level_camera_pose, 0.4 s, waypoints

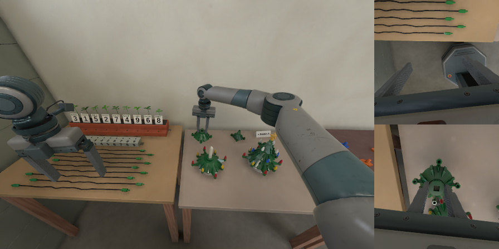R 98 497 636, 0 100 1, 98 0 -21, 39. L -342 358 232, 0 100 0, 99 0 12, 128. Base. Camera 1372, 0 58 82, 100 0 0
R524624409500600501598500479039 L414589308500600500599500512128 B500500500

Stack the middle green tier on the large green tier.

R530598377500600500600500507000
